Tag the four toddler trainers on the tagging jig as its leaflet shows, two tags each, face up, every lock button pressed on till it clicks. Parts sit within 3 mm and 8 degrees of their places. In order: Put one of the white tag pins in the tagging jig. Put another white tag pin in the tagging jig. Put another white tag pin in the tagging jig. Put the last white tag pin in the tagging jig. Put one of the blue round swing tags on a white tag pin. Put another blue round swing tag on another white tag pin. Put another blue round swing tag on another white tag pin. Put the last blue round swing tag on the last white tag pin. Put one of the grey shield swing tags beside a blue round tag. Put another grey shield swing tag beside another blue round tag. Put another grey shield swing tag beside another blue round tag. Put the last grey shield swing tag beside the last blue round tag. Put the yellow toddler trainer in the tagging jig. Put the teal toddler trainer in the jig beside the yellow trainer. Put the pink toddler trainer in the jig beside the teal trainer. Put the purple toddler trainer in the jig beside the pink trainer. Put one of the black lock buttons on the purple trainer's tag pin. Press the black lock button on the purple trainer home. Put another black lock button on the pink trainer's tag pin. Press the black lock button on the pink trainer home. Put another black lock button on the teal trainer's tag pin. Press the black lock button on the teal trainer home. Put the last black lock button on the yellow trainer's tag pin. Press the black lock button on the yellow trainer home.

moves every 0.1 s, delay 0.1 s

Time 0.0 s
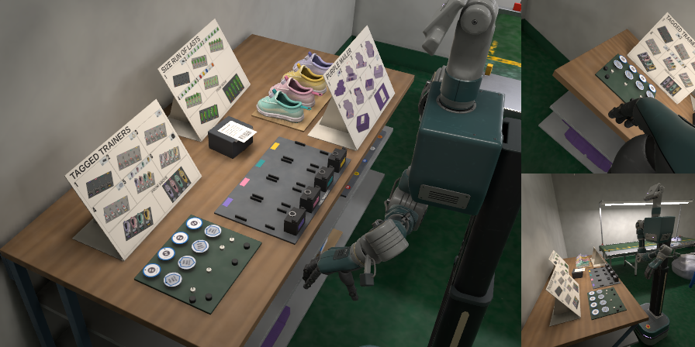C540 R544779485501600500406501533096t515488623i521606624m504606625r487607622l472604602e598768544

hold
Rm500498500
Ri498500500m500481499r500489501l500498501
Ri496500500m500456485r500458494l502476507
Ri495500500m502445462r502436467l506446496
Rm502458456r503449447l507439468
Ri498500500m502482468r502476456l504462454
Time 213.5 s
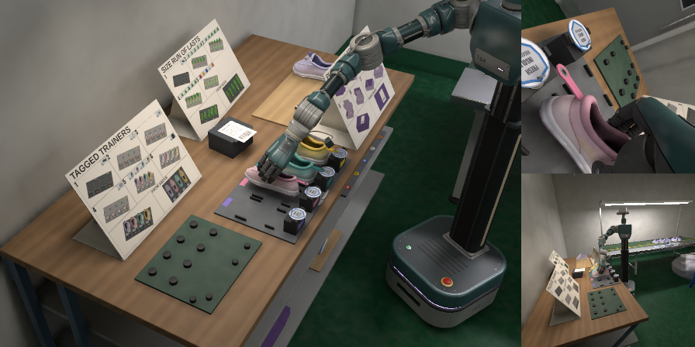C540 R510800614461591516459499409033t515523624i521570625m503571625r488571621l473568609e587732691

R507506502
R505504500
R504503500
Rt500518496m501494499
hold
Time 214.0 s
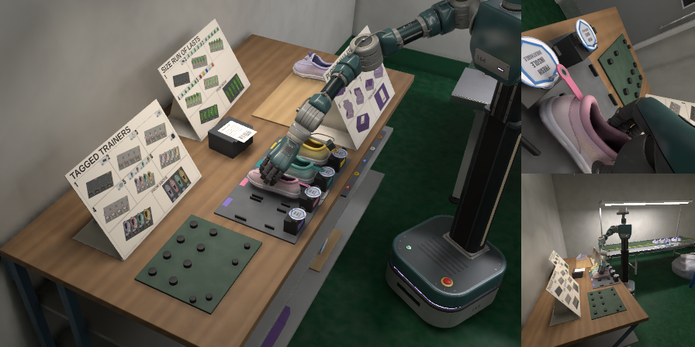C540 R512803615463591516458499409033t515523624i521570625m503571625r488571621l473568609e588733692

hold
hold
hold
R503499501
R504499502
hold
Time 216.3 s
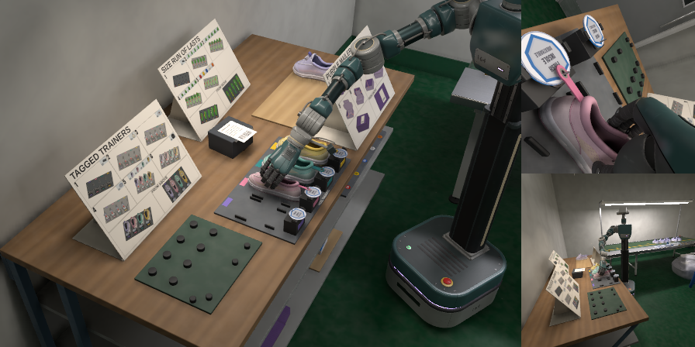C540 R512806615462591516457498410032t515523624i521570625m504571626r488571621l473568609e589735691

hold
R502500500t501509498i500494499m500497499
Rt500499500i500500501m500499500r500499500
Ri500501500m500501500r500501500l500501500
Rt500499500i500502500m500502500r500502500l500502500
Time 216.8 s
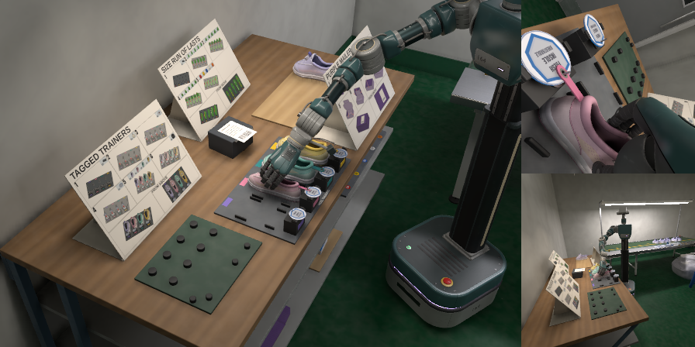C540 R512806614462591516457498410034t514522624i521570626m504572626r488572621l473568609e589735690

Rt500499500i500502499m500502500r500503500l500503500
Rt500498500i500502500m500502500r500503500l500504500
Rt501492500i500508499m500508499r500509500l500513500
Rt501485500i500515500m500514499r500514500l500518500
Rt501482500i500517500m500517499r500517500l500519498
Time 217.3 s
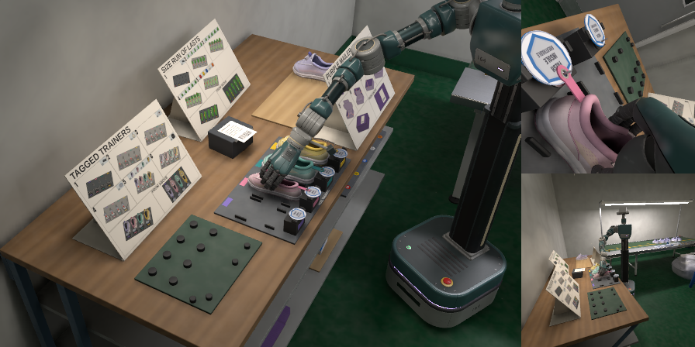C540 R512807615462591516457498410043t514518624i521575625m504577626r488577621l473574609e589735690

Rt500489500i500511500m500510500r500510500l500512498
hold
hold
hold
hold
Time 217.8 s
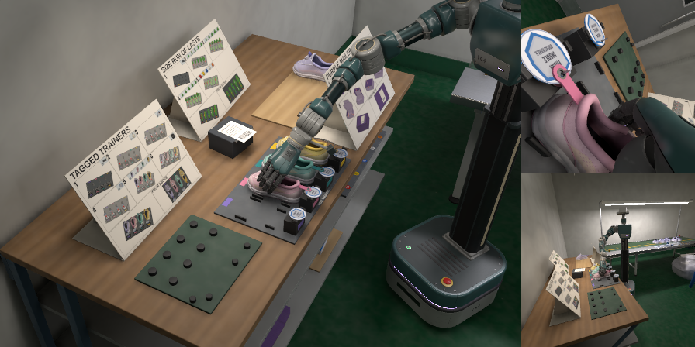C540 R512807615462591516457498410075t514502624i521591625m504592625r487592621l472593608e589735690

Rt501506500i500494500m500494500r500494500l500491502
Rm500489500
Ri500494500m500495500r500494500l500492501
Rt500500501i500495500r500495500
Rt500505500i500499500r500494500l500498500
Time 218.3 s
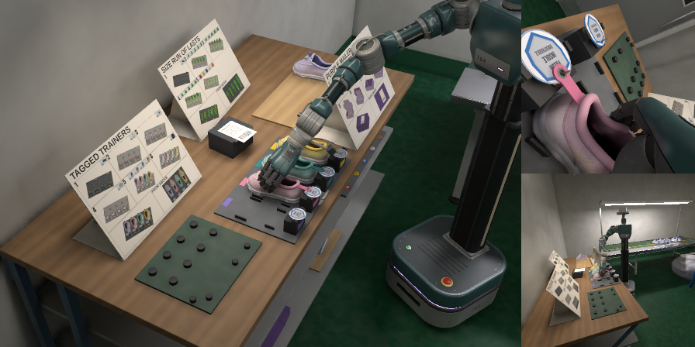C540 R512807615462591516457498410065t515505624i521585625m504586626r488586621l472584610e589735690

hold
Rr500499500
hold
Rm500499500
Rt499503500
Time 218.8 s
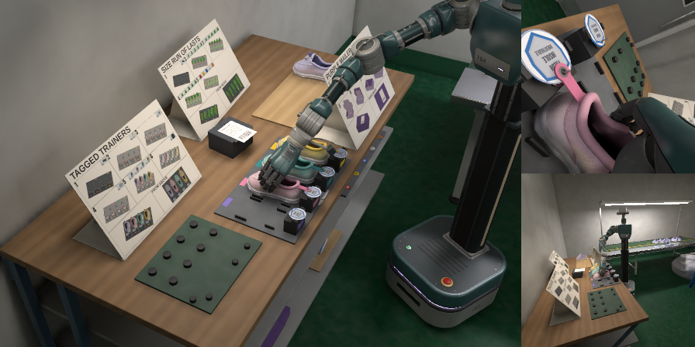C540 R512807615462591516457498410063t515507624i521584625m504586625r487584621l472583610e589735690

hold
hold
R501499500t499504500i500498500m500497500l500499500
R500499499
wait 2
R502498500t499505500m500499500
hold
Rt500503500
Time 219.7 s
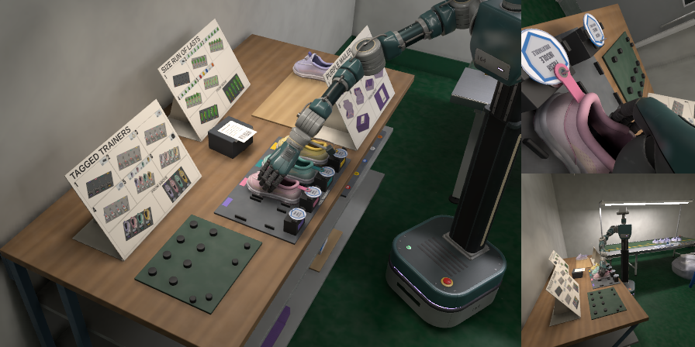C540 R512807614462591516457498410062t515507624i521583625m504585626r487584621l472582610e589735689

Rt500501500
Rt500499500i500501500m500501500r500501500l500501500
Rt500498500i500502500r500502500l500502500
Rt500497500i500503500m500503500r500503500l500503500
Rt500497500i500503500m500503500r500503500l500503500
Rt500495500i500506500m500505500r500506500l501503500
Rt500497500r500506500l501505499
Rt500499500i500504500
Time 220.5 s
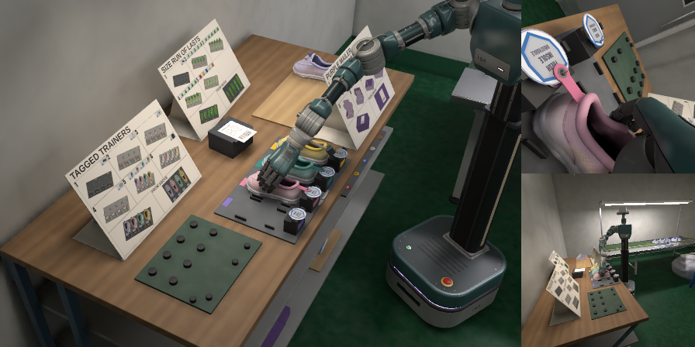C540 R512806614462591516457498410072t515502624i521589625m504590626r487589621l473586609e589735689

Rl500503499
Rl500502500
hold
Rl500502500
Rl500502499
hold
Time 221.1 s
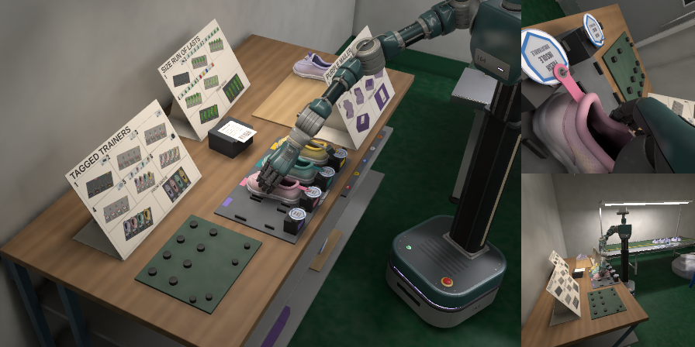C540 R512807614462591516457498410074t515502624i521591625m504591626r487592621l473591608e589735689

R502496500
R502482500l499503499
R502464500
R503449501
R503443501e489473516
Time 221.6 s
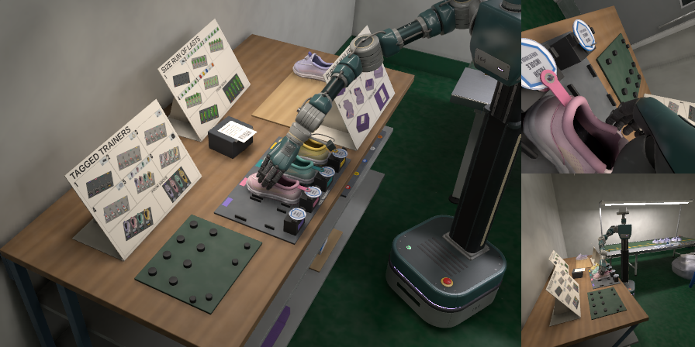C540 R512800614462591516457498410074t515502624i521591625m504591626r487592621l473591608e587732693

R502441502501501500500e491471513
R502442505e492472512
R503446515e493476521
R504451527500500501500e494478533
R504464541
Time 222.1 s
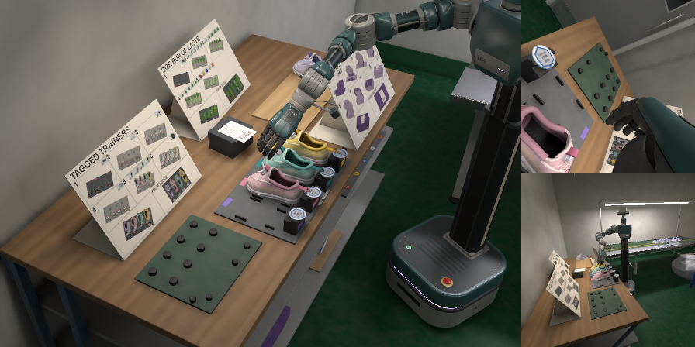C540 R512770617462591517456499410074t515502624i521591625m504591626r487592621l473592608e582718702

R505477550
R505489555501501500500
R507495557
R510499557
R512500556501500500500
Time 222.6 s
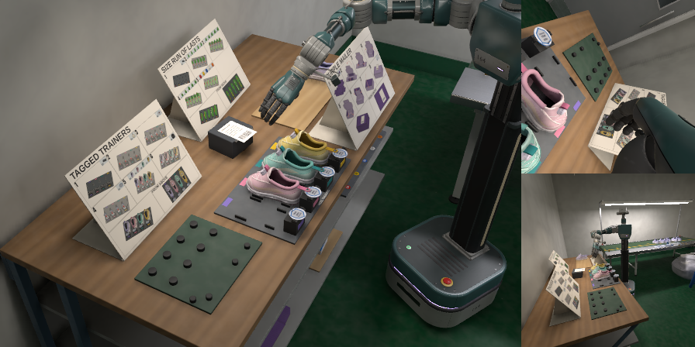C540 R514759643461590518456498410074t515502624i521591625m504591626r487592621l473592608e583713729

R515500556
R517500555e523493550
R519499555e526491548
R520499554501501500500
R522500554
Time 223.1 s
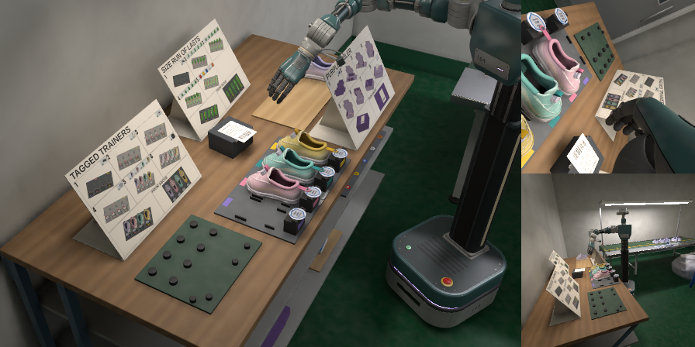C540 R521759673460590518456499410074t515502624i521591625m504591626r487592621l473592608e593711756

R523500553
R523499553
R523500553501500501500
R523499553
R524500553
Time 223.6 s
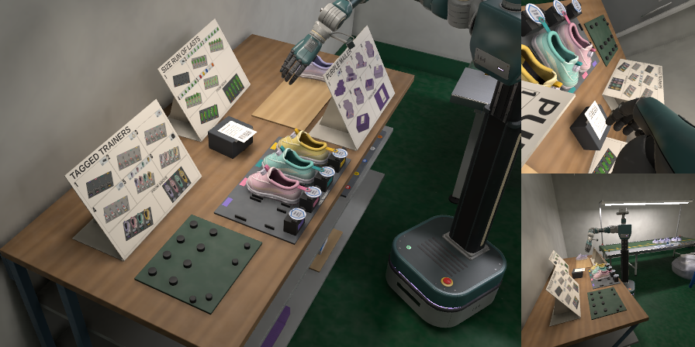C540 R531759702459589519455499411074t515502624i521591625m504591626r487592621l473592608e612706778

R523499553
R523500553e544489521
R523500553501501500500
R523500553
R524500553
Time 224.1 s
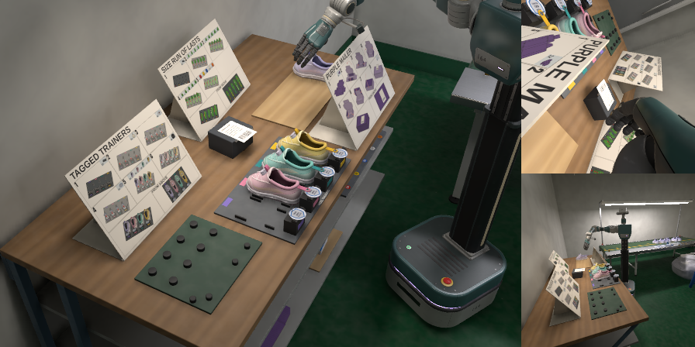C540 R543759730459589520455499411074t515502624i521591625m504591626r487592621l473592608e636699791

R523499553e543496509
R523500553e542502507
R523500553501500500500e540507505
R523501553e536511503
R522505552501500500500e534516502
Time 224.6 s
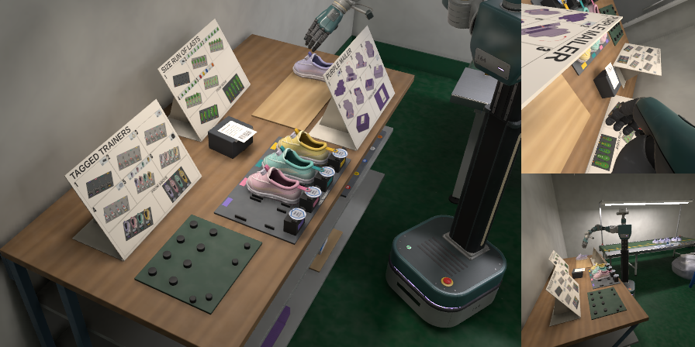C540 R554759759459589520454499411074t515502624i521591625m504591626r487592621l473592608e659697796

R521513550
R520521547501501500500
R517529539
R513535529501500500500
R508541519
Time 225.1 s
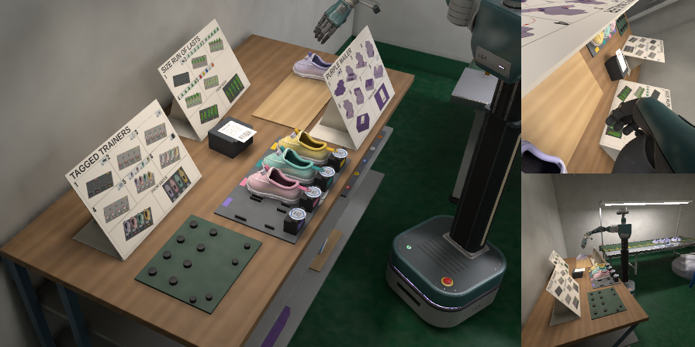C540 R565767785458588521454499411074t515502624i521591625m504591626r487592621l473592608e674706796

R505543512
R503540506
R502534501
R500520499
hold
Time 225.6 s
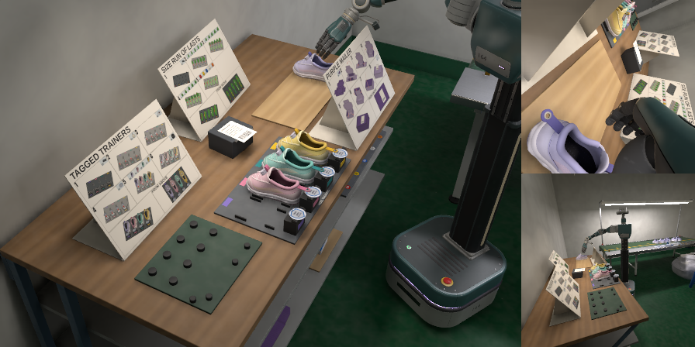C540 R567788791458588522454500411074t515502624i521591625m504591626r487592621l473592608e673718794

hold
hold
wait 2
R499500498
R498500498
hold
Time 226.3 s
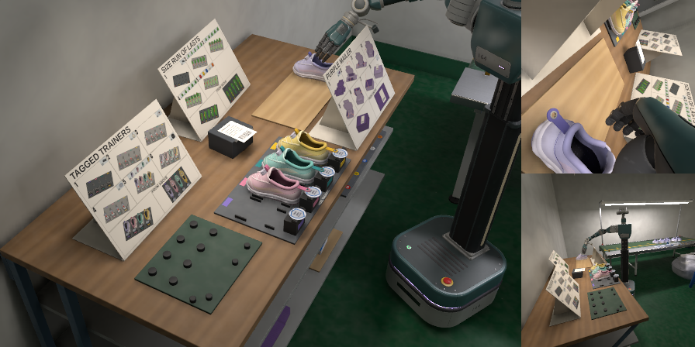C540 R567790791458588522454500411074t515502624i521591625m504591626r487592621l473592608e672718794

R500499498
hold
hold
R496507501
R489517505500501500500
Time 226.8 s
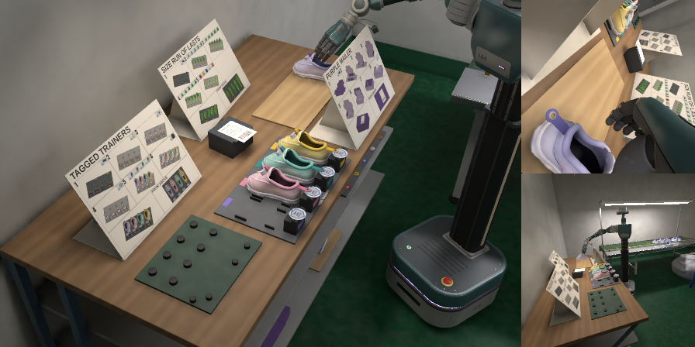C540 R567790791458588522454500411074t515502624i521591625m504591626r487592621l473592608e672718794

R484526508
R482529509
R483526507
R486521505
R493513503
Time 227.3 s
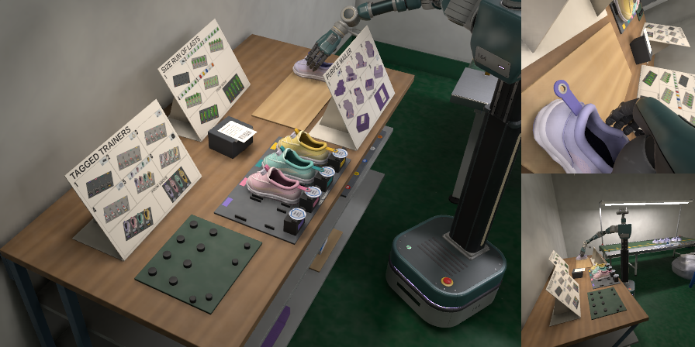C540 R558803796458588522453500412074t515502624i521591625m504591626r487592621l473592608e662727793

R498505500
hold
hold
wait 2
Rt500505500i500496500m500496500r500495500l500496501
Rt500510500i500490500m500491500r500490500l500490501
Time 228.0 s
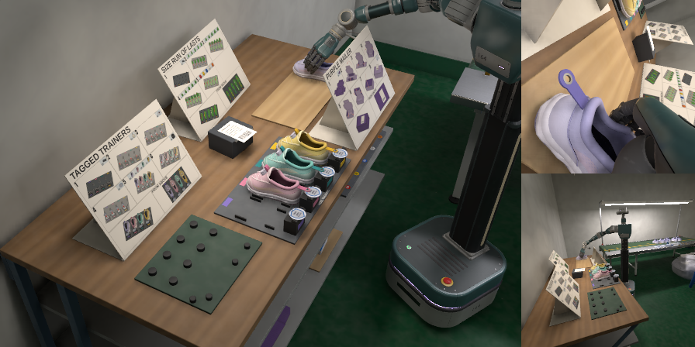C540 R557806796458588522453500412074t515502624i521591625m504591626r487592621l473592608e659730792

Rt500512500i500488500m500488500r500488500l500488501
Rt500512500i500488500m500501500r500488500
Rt500502500i501500500m500500499r501500500l500499499
Rt500510500i500498500m500498499r501500500
Rt501519498i500494499m500494499r500498500
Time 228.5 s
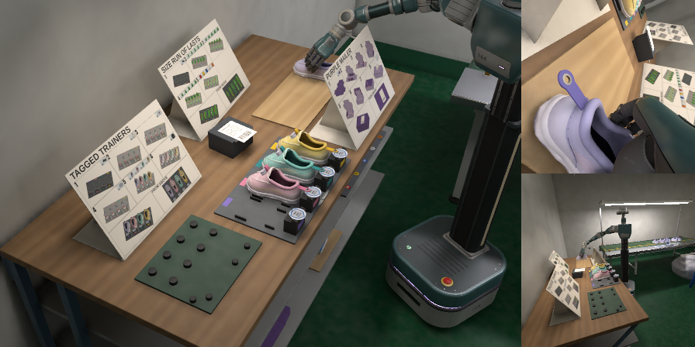C540 R557806796458588522453500412062t515507624i521582625m504586625r487584622l473580609e659730792

Rt501522498i499490499m500494499r500497500l500501500
Rt501520498
R500499499t500521497i500488499m500492499l500498500
Ri500487499m501491499r500496500l500497500
Rl500497500
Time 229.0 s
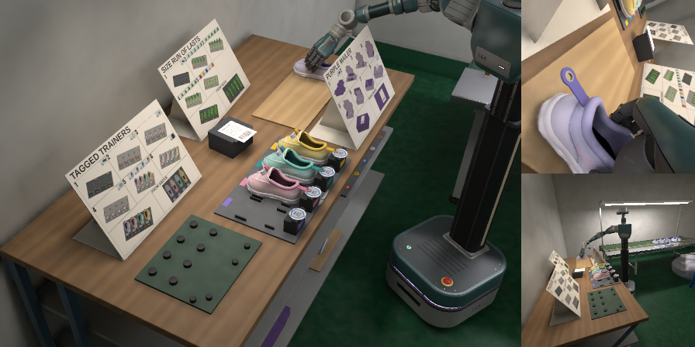C540 R557806796458588522453500412055t516513624i521581625m504584625r487584622l473580609e659730792

Rr500496500
R500496499
R500488499m500494499r500496499
R498476500t501520497i500488498m500492499l500497500
R496462501
R493452503t500520497i500488498r500497500l500497500
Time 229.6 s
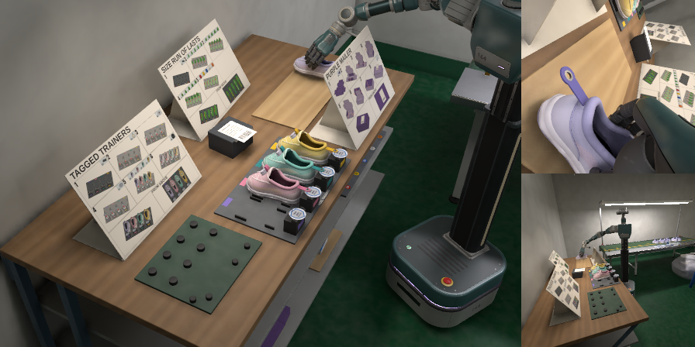C540 R556801797458588522453500412049t516515624i521578625m504580625r487580621l473577609e660727792

R492446504
R491443504
R491442504m500494499r500496500
R491442504
R491442504t501518496i499487498m500492499l500498500
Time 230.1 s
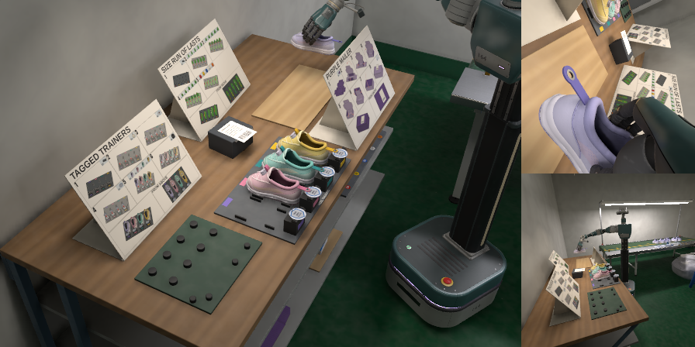C540 R552774799458588522453500412044t515518624i521576625m504578625r488578621l473574609e660716795

R491442504t501519496r500496499
R491443504
R491443504e484490499
R491443503
R492445503
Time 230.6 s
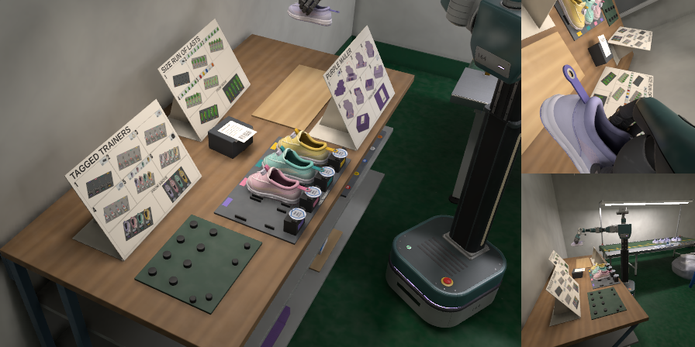C540 R547744802458588522453500412039t516520624i521573625m504575625r487575621l473573609e655708795

R493452503
R495466502t500518496i500488498m500494499r500498500l500497500
R497482500
hold
hold
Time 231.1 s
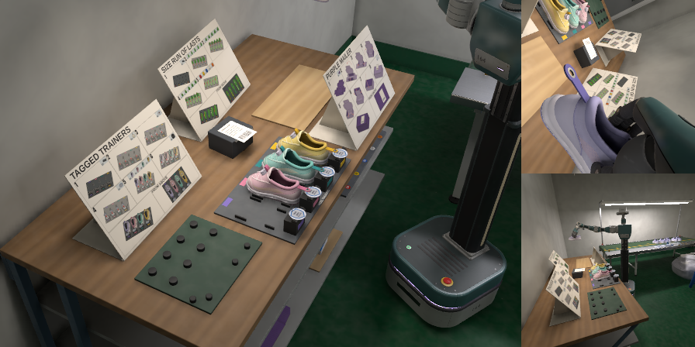C540 R544723803458588521453500411037t516521624i521572625m504574625r487574621l472570609e647703794

Rt500518496m500494499r500498500
Rt500519496i500488498l500499500
hold
R502499499
Rm500494498r500497500
hold
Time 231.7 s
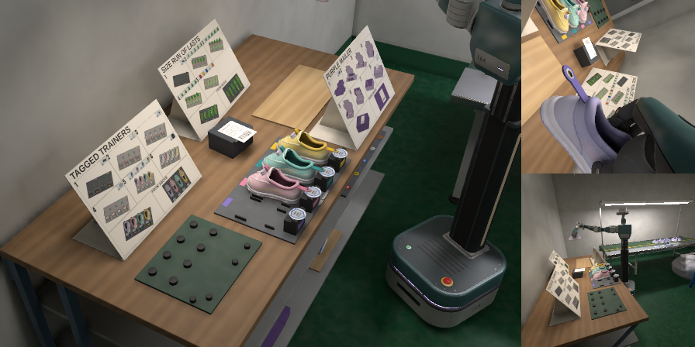C540 R544723803458588522453500412034t515523624i521571626m504573625r488573621l472569609e647703794

R501499498
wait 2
B501501499
B503505496
B506510492
B509515488
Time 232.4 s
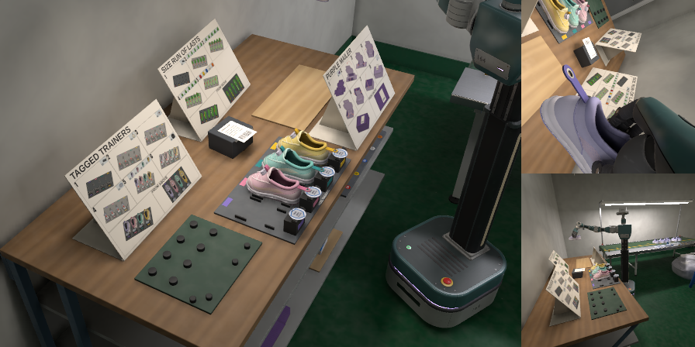C540 R544724804458588522453500412033t515523624i521570626m504572625r487572621l472569609e648703794

Rt502518496i499489497m500495499r500497500 B512520485
B514525481
B517529477
B520533474
Rt500518495r500497499 B523536471
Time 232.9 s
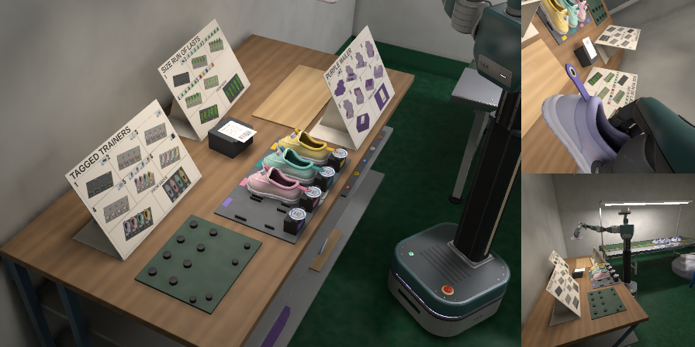C540 R552723800460588524448500415033t516523624i521570625m504572625r487571622l472569609e655703784

B525540468
B527544465
B530548462
B532550460
B534553457
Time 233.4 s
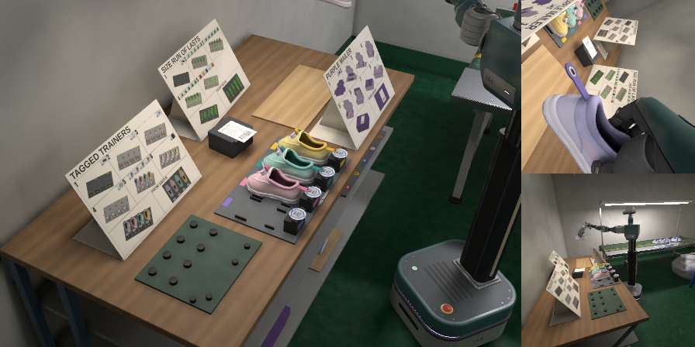C540 R567723791463588529438500422032t516523624i520570625m504572625r487570621l472569609e667703763

B535556455
B537558453
B538560452
B540561451
B541563449
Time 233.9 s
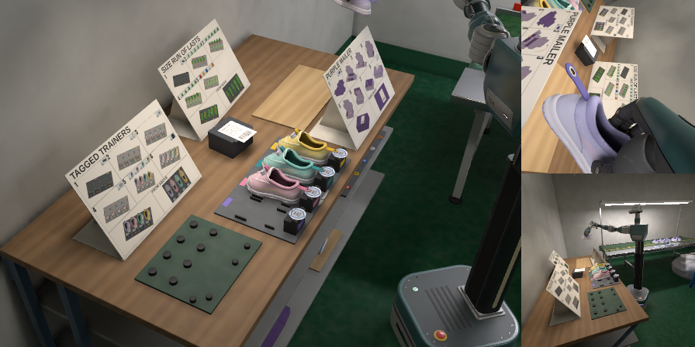C540 R585723777468588535426500433032t516524624i520570625m504571625r487570621l472569609e679703732

B541564448
Rt499517495 B541564448
B542564448
B542565448
B542565448
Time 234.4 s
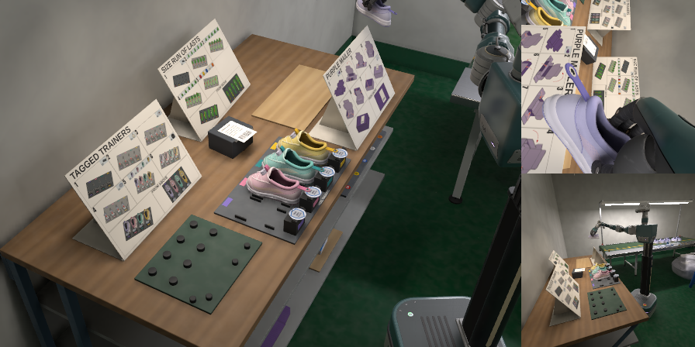C540 R602723757475588540415500448032t516523624i520570625m504571625r487570621l472569609e686703696

B541564449
B540562449
B539561450
B538559452
B537558454
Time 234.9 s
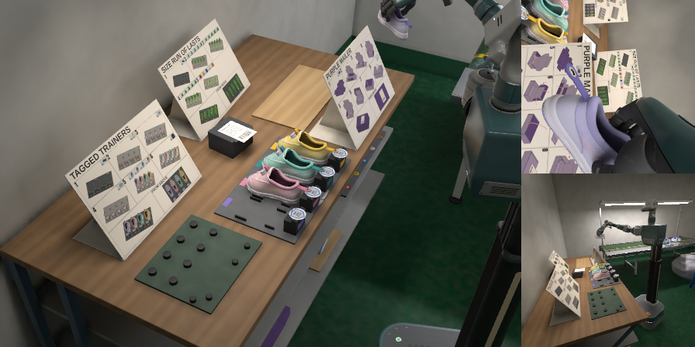C540 R616723734483588544406500465032t515523624i520570625m504571625r487570621l472569609e686703659

B535555456
B534553457
B532550460
R500500499500501500500 B529547462
B527543466
